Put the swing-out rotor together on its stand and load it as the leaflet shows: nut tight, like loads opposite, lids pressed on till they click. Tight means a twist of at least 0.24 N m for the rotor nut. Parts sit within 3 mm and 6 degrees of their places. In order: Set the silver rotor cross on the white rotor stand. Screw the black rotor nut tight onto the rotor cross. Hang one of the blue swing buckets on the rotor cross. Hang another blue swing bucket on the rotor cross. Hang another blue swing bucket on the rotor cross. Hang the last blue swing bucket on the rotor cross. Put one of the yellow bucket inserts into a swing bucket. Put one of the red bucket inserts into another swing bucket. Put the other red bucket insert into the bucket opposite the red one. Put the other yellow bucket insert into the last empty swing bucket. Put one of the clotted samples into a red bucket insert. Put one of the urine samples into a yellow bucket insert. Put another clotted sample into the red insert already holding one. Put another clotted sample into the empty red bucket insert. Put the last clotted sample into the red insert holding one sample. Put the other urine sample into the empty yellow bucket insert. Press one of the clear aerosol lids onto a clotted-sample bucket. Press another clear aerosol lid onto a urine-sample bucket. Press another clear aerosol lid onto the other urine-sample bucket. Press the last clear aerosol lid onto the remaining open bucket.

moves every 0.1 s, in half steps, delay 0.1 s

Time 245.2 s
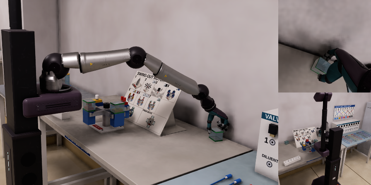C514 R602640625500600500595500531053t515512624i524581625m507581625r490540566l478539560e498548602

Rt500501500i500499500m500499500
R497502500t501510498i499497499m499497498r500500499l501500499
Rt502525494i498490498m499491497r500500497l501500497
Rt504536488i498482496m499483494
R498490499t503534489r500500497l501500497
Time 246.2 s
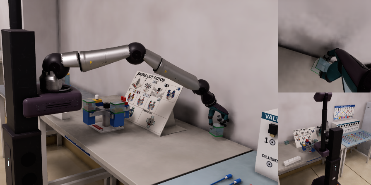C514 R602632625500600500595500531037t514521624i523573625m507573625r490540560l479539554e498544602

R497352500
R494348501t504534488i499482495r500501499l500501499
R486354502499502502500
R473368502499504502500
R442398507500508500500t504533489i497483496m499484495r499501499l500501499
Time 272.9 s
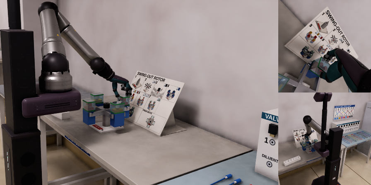C514 R484612673525596490581485557037t513521624i523573625m506574625r490543556l478542551e390502655

R501498496t500496500i500504500m500504500
R501488496t501489500i500510500m500510500r500499502l500499501
R500474497t502483500i501515500m500515500r500498504l501497503
R498450496t502488500i501510500m500509500r500499503l500498505
R496428495t501495500r500499506
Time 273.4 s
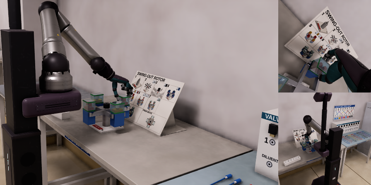C514 R484611673525596490581485557060t514509624i523584625m506585625r490542558l478540552e390501654

R491410486t501501500l500500502
R485402476r500499505l500501503
R478406469t500501500r500500502
R477418468r500500502l501500502
R480444473
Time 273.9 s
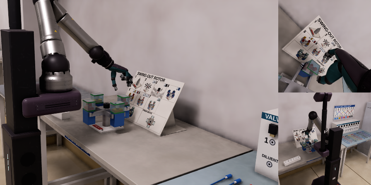C514 R482595670525596490581485557068t515505624i524589625m506588625r490540565l478540558e388488636

R487466480l501500501
Rl500500501
hold
hold
hold
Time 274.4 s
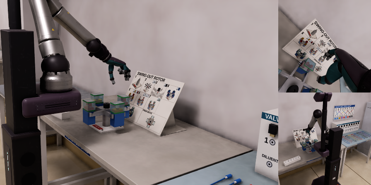C514 R479587667525596490581485557068t515505624i524589625m506588625r490540566l479539559e386483626

hold
hold
hold
R501500498
hold
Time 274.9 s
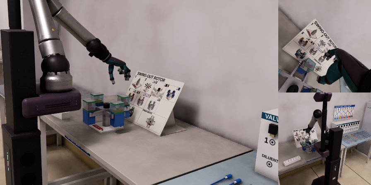C514 R479587667525596490581485557068t515505624i524589625m506588625r490540566l479539559e386483626

hold
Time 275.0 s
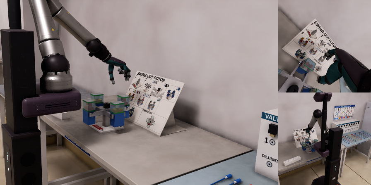C514 R479587667525596490581485557068t515505624i524589625m506588625r490540566l479539559e386483626

hold
hold
hold
hold
hold
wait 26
done
